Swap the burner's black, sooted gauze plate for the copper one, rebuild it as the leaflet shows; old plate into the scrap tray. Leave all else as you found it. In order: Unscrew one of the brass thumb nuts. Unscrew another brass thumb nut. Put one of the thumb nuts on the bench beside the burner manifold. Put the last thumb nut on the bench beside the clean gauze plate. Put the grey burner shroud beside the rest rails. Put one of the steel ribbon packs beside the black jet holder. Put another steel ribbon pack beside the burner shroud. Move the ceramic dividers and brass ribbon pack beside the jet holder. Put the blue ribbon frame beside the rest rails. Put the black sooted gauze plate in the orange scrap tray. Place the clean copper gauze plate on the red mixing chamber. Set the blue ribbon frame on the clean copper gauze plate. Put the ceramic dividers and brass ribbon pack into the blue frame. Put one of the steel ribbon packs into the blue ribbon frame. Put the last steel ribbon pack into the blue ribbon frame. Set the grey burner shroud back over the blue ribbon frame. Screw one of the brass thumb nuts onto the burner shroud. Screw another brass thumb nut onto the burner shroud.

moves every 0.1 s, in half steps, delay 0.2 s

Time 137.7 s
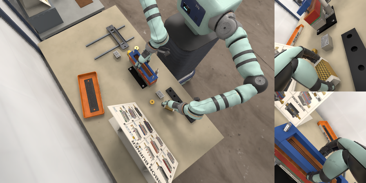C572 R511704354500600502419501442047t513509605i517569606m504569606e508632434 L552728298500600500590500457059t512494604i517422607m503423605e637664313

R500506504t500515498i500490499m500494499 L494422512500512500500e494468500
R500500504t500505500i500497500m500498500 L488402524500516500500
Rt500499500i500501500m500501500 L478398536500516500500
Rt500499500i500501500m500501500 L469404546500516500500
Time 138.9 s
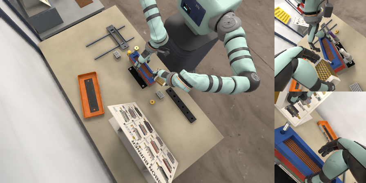C572 R509700356500600502418501442054t513505605i518572606m504572606e506630437 L530685328501600501572500431059t512494604i517422607m503423605e616654311

R423456567t500503500i500497500 L437500589500516502500t501482499i500507501e418506513
R419466569500502500500t500500499i500499499m500499499 L443526581500516500500i500507501
R419480571t500507499i500495499m500497499 L453548569502514502500
R419502569t499500500i500499500m500499500 L469560546502514502500
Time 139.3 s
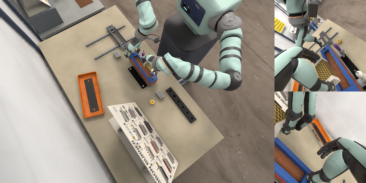C572 R492691369500600500418500442046t513509605i518568606m504568606e497624453 L516686347501600501563500423059t513494605i518422607m503423605e598656314

R423520565t500501500 L486558522500514502500
R431548559t500499500i500502500 L496536508500510502500t500482498
R443572549
R462588536498502500500
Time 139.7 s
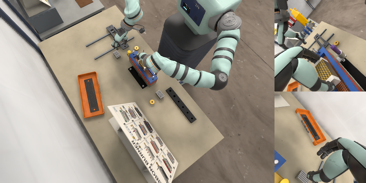C572 R475697383500600501418501443043t513511604i518567605m504567606e490628467 L511698353500600501556501417059t513494605i518422607m503423605e592663315

R478596524
R490588514 L502496502
R496570506
R500538502
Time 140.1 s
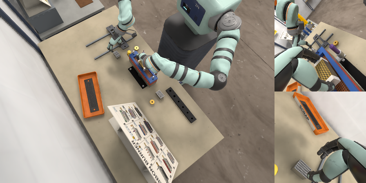C572 R469717388501600500418501443044t513511604i518568605m504567606e485639469 L511698353500600502555501417059t513494605i518422607m503423605e592664315

R502510502
hold
hold
hold
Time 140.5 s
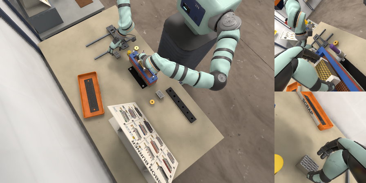C572 R468722388500600500418500443044t513511604i518568605m504567606e485643468 L511698353500600502555501417059t513494605i518422607m503423605e592664315

hold
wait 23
Lt499482499
hold
hold
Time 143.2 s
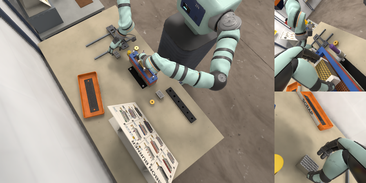C572 R468722388500600500418500443044t513511604i518568605m504567606e485643468 L511698353500600502555501417059t513494605i518422607m503423605e592664315

Lt500482498
hold
hold
hold
Lt501482499
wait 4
